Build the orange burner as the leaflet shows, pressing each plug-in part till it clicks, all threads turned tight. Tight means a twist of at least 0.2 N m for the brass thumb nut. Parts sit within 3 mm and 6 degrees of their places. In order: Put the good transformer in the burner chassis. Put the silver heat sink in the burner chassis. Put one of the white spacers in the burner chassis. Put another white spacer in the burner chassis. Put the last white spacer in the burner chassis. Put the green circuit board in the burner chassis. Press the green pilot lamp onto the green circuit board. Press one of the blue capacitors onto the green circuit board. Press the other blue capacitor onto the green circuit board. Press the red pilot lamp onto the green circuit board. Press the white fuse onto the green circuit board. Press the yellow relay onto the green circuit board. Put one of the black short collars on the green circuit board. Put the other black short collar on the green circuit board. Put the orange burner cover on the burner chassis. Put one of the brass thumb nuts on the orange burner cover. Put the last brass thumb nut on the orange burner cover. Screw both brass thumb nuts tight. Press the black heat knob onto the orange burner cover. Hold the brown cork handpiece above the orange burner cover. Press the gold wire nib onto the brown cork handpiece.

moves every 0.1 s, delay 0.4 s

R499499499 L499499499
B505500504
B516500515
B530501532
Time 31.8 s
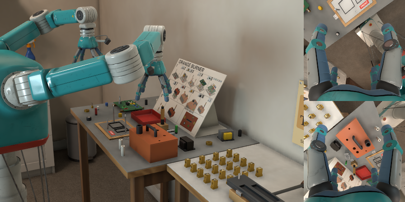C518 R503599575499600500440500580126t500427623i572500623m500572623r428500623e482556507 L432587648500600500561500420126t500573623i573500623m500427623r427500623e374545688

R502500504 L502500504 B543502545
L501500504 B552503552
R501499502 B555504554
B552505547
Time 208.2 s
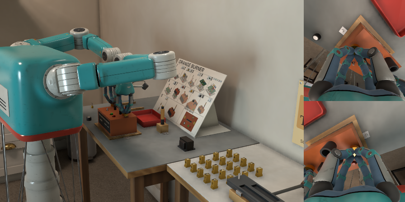C518 R472634631500600499444499417006t500490623i509500624m500510623r491500623e510571571 L455633665500600500583500556006t500510623i509500623m500490624r490500624e410568720

R500498499500449500500 L499499500500449500500e500492498
R499499499500453500500 L499499499500453500500
R499499500500470500500 L499499499500471500500
L499499500500490500500
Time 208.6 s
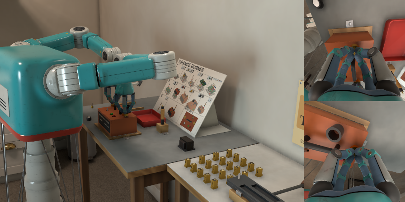C518 R472634631500600499518499402006t500490623i509500624m500510624r491500623e510571571 L455633665500600500520500598006t500510623i509500623m500490624r490500624e410566719

L500498500500498500500
R499499499
R499500499 L499499499
R499504499 L499504499
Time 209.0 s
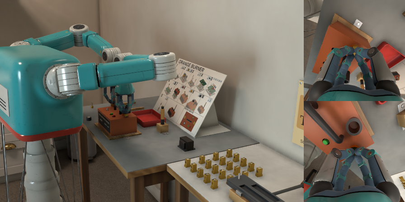C518 R472634631500600499560500420006t500490623i509500624m500510624r491500623e510571571 L455633665500600500475500597006t500510623i509500623m500490624r490500624e410564719

R499507500500503500500 L499508499500504500500
R499506500500521500500 L500505500500522500500
R499506500500541500500i501500500 L499505500500541501500
R499506500500550501500 L499505500500549501500r499500500
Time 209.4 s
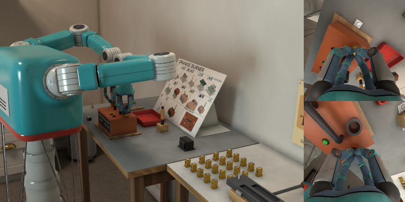C518 R472634631500600499560500420006t500490623i509500623m500510623r491500623e511572571 L455634665500600500475500597006t500510623i509500623m500490623r490500624e410564719

R499506500500551501500 L499505500500551501500
R500505500500551500500r499500500e501500500 L499505500500552500500m500498501
R499505500500552500500e500500501 L499504500500552500500t500500501i500500501r499500501
R500505500500552500500e500502501 L499504500500552500500
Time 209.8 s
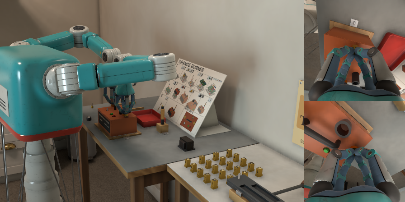C518 R472634631500600499514499401006t500490623i509500623m500510623r491500623e511572571 L455634665500600500524500597005t500510623i510500623m500491623r491500623e410566719

R500505500500552501500e500502500 L500504500500552501500m500497501
R500505500500552500500 L500505500500552501500
R500505500500552500500 L500505500500552500500i501500501
R500505500500552500500 L499505500500552500500
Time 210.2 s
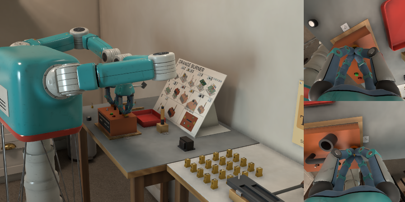C518 R472635631500600499441500419006t500491623i509500623m500510623r491500623e510571571 L455634665500600500585500553005t500510623i509500623m500491623r491500623e410568719

R500505500500552500500 L499505499500552501500m500498501
R500505500500552500500t500500501 L499505499500552501500
R500504500500548500500 L499504499500549501500i502500501m500498501r498500501
R500500500500530500500 L499500499500531501500
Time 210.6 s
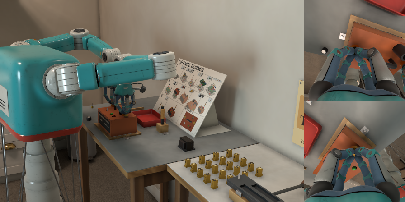C518 R472635631500600499401500483006t500490623i509500623m500510623r490500623e510571571 L455634665501600501598499478005t500509623i509500623m500491623r491500623e410569720

R500497499500508500500 L499496499499508501500
R499496499500481500500t500499500e500497499 L499495499499481500500
R499496500500460500500e500498500 L499496500500460500500m500501500r500500499
R499498500500451500500 L499498500500451500500i499500500r501500500
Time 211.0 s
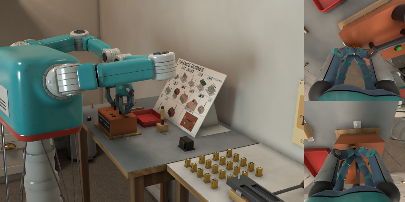C518 R472634631500600499411500545005t500491623i510500623m500509623r490500623e510571571 L455634665500600501565501424006t500509623i509500623m500490623r491500623e410571720

R499499500500449500500 L500499499500449500500
R499499499500449500500 L499500499500449500500i499500499e501493497
R499499499500449500500e500501500 L499499500500449500500
R500499499500449500500 L499498500500449500500
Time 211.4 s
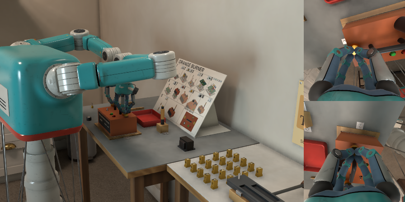C518 R472634631500600499400500498006t500490623i510500623m500510624r490500623e510570571 L455633665500600500593500464007t500510624i511500624m500489624r490500623e410569720

R500498500500449500500 L499498500500449500500
R499500499500449500500 L499500499500449500500
R499499500500449500500 L500499499501449500500
R499498500500449500500 L499499499500449500500
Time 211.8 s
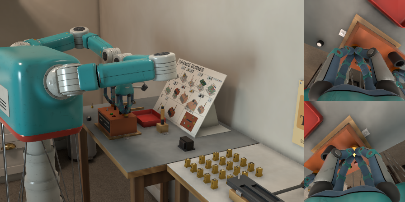C518 R472634631500600500430500429006t500490623i510500623m500510624r490500623e510571571 L455633665500600500592500539006t500510624i509500623m500490624r490500624e410566719

R499498499500449500500 L499499500500449500500
R500499499500449500500e500499500 L499499500500449500500
R500500499500453500500 L500499499500453500500
R499504500500471500500 L499503499500470500500
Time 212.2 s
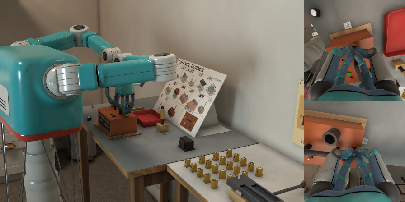C518 R472634631500600499499499400006t500490623i510500623m500510624r490500623e511573571 L455633665500600500539500592006t500510624i509500623m500490624r490500624e410564719

R499507500500493500500 L499507500500493500500
R499506500500520500500 L499506500500520500500
R500506499500541500500 L499505500500541501500
R500505499500550501500 L499505500500550501500
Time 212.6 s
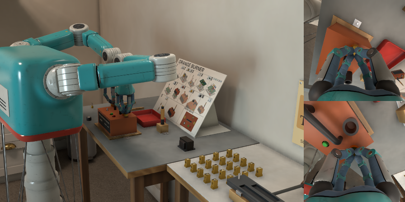C518 R472634631500600499559500419006t500490623i510500623m500510623r490500623e511573571 L455634665500600500476500597006t500510624i509500623m500490624r490500624e410563718

R500505499500552501500 L499505500500552501500r499500500
R499505500500552500500 L499505500500553500500
R499505500500552500500e499500503 L499505499500553500500
R500505500500552501500e499499502 L499505499500552501500t500500499r499500500
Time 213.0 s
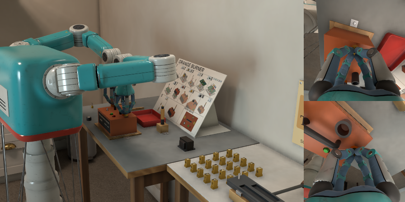C518 R472635631500600500515500401006t500490623i510500623m500510623r490500623e511573570 L455634665500600500524500597006t500510623i509500623m500490623r491500623e410565719

R500505500500553501500 L499505499500552501500
R499505500500553501500r500500501 L499505499500552501500
R499505500500552500500 L500504500500553501500
R499505500500552500500 L500504500500553501500t500500501
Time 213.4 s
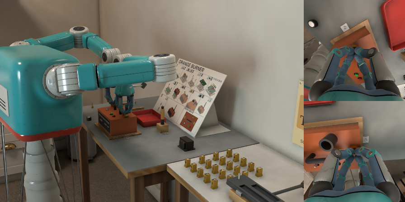C518 R472635631500600500442500419006t500490623i510500623m500510623r490500623e511573571 L455634665500600500585499553006t500510623i509500623m500491623r490500623e410567719

R500505500500553501500 L500504500500552500500t500497498i494500497m500505497r505500497
R500505499500552501500 L500504500499552500500t500491495i486500492m500513492r513500492
R500505499500549500500 L500504500499549501500t500487492i480500487m500519487r519500487e500502500
R500505499499531500500e500500501 L500503500500531500500i481500487m500519487r519500487e501501499
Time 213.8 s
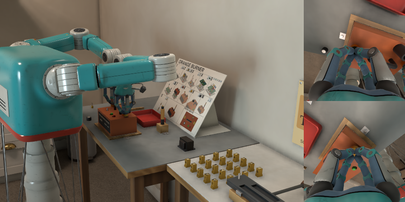C518 R472635631500600500401500483005t500490623i510500623m500509623r491500623e511573571 L455635665500600501598501478005t500510622i510500623m500492623r491500622e410569719

R500505499499512501500i500500501 L499502500500512500500t500486491i478500484m500522484r522500484
L499502500r522500484
R500505499500501500500 Lm500522484
Li479500485r521500485
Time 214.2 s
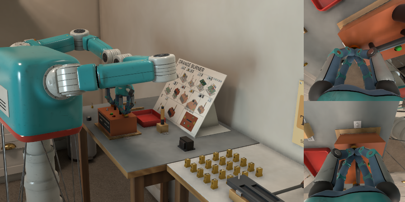C518 R472635631500600500411500545005t500490623i510500623m500509623r491500623e511572571 L455635665500600500566500425000t500506621i506500621m500494621r494500621e410569720

Rr499500500 Lm500521485
R500504499 L499501500t500488492i480500486m500521486r520500486
R500500499m500501500r498500500 L499497500m500520486
R500497499500497500500 L499494500500497500500
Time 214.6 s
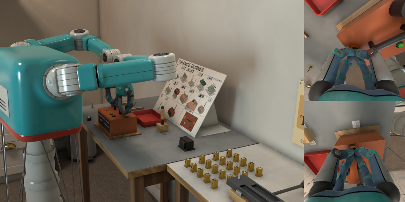C518 R472635631500600500411500546005t500490623i510500623m500509623r491500623e511572571 L455635665500600500564500423000t500506620i506500621m500494621r494500621e410570720

R499496500500480500500r499500500 L500493500500479500500t500488493i481500487r519500487
R499497500500460500500r501500500 L499496499501460500500t500489493m500519487
R499498499500461500500i500500499r501500500 L499499499501461500500t500504502i504500502m500496502r496500502
R499498499500480500500 L499499499500480500500
Lt500503502r497500502
R499499500 Li501500501
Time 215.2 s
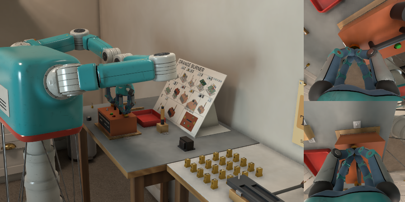C518 R472634631500600499404500526006t500490623i510500624m500510623r489500623e511572571 L455633665500600500580500439000t500506621i506500621m500494621r494500621e410568719

R499499499500500500500 L499499499500500500500
hold
R500499500500499500500 L500500500500499500500
R500499501500483500500 L500500500500483500500
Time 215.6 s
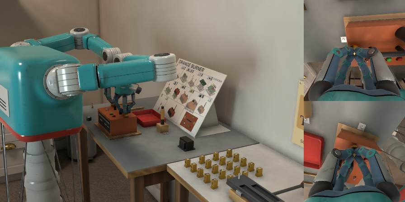C518 R472634631500600499400500499006t500490623i510500623m500510623r490500623e511572571 L455633665500600500593500463006t500510623i510500623m500491623r490500623e410568719

R499499500500459500500 L500499500500459500500
R499499499500446500500 L500499499500446500500
R499499499500442500500 L499499499500442500500
R499499500500442500500 L499499500500442500500
R500499500500442500500 L499499500501442500500
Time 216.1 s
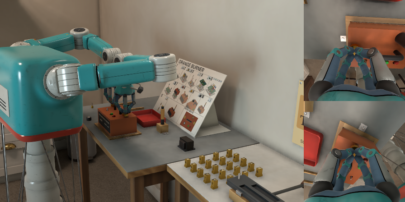C518 R472634631499600499405499470006t500490623i510500623m500510623r490500623e511573571 L455634665499600500600501492006t500510623i510500623m500491623r490500623e410568719

R500499500501442500500e500499499 L499498499501442500500
R499498499501442500500 L499498499500442499500
R499498499500441500500 L499499500500441499500
R499499500500442500500 L500499500500442500500e500493498
